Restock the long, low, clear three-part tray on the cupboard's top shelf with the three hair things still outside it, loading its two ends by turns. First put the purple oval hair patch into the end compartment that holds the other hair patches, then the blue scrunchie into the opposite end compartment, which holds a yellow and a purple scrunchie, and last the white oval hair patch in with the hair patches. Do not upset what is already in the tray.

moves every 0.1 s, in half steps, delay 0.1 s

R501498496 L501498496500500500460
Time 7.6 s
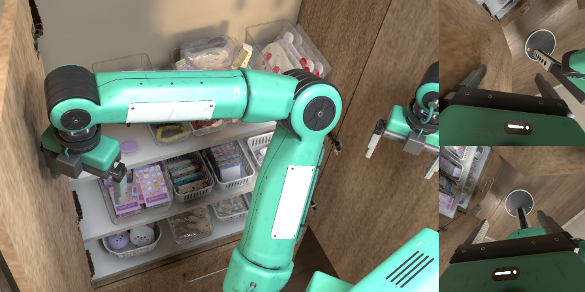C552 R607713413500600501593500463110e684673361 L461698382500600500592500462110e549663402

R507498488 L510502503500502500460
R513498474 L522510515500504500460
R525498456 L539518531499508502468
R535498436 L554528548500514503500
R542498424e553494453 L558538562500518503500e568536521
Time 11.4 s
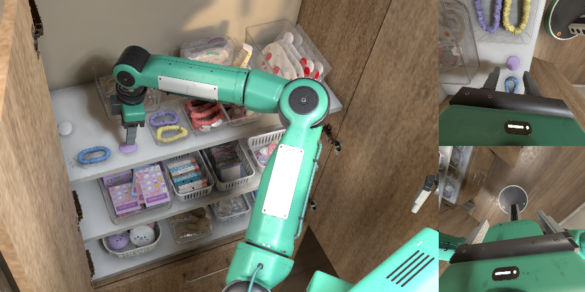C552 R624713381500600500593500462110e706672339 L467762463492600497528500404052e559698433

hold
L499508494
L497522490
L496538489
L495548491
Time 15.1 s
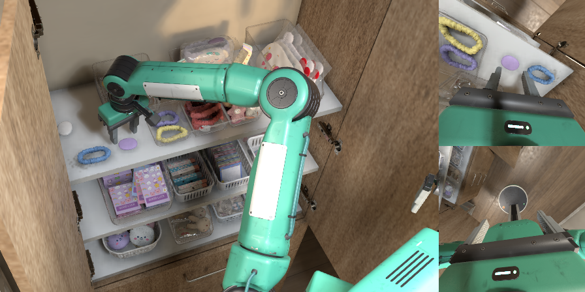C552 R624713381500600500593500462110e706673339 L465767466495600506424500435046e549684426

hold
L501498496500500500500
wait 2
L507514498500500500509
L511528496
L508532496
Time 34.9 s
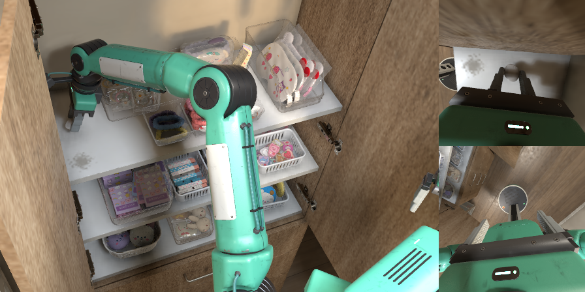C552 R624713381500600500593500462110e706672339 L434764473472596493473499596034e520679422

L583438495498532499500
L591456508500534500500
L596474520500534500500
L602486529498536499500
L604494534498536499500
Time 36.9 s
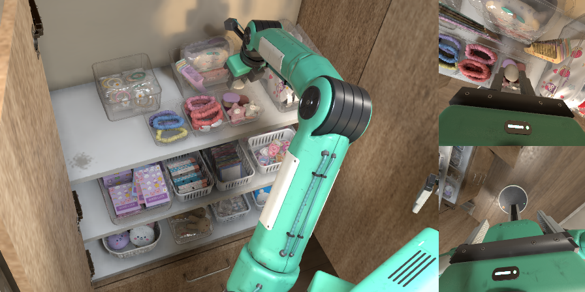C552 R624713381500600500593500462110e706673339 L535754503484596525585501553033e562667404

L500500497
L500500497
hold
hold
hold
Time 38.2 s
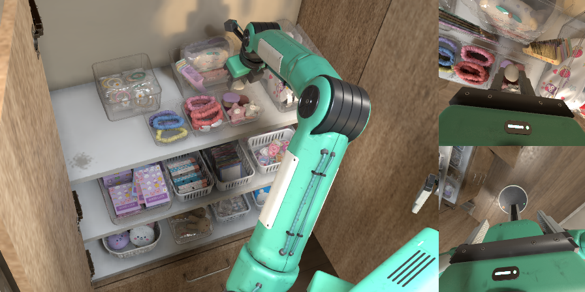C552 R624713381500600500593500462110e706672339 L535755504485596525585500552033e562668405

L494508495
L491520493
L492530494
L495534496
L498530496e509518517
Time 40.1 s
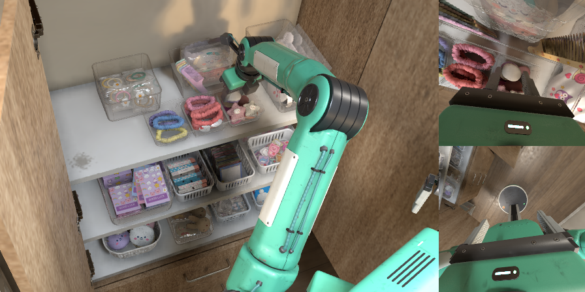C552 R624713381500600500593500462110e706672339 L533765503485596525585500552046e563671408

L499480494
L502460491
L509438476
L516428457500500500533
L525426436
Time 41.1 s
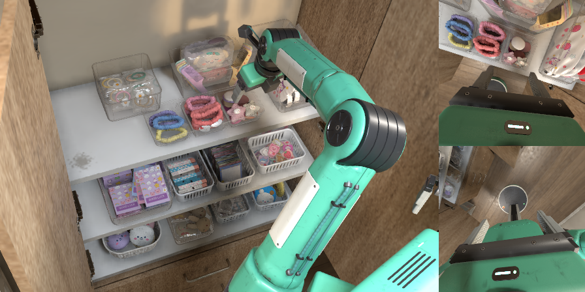C552 R624712381500600500593500462110e706673339 L542742482485595526585500552079e570659382

L505492484e509500489
hold
hold
hold
hold
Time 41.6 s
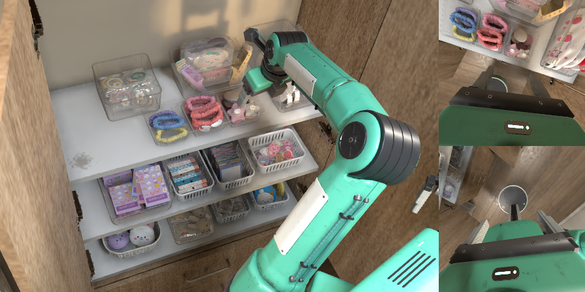C552 R624713381500600500593500462110e706673339 L544740478485596525585500552079e573658377

hold
hold
hold
hold
hold
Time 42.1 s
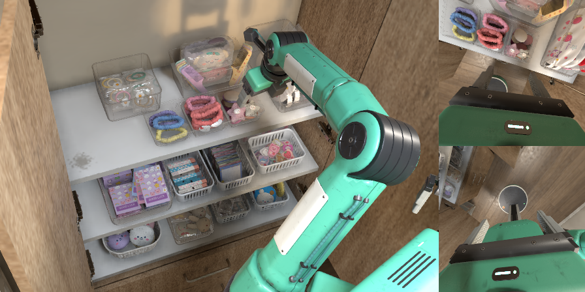C552 R624713381500600500593500462110e706672339 L544740478485596525585500552079e573658377

hold
hold
hold
hold
hold
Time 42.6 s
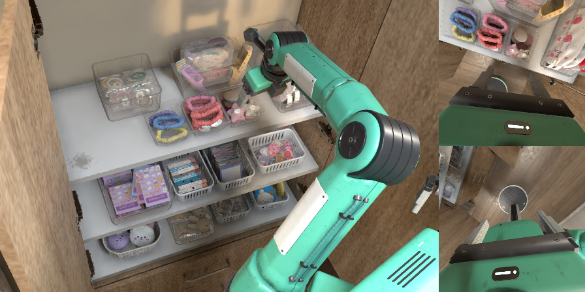C552 R624713381500600500593500462110e706673339 L544740478485596525585500552079e573658377

done
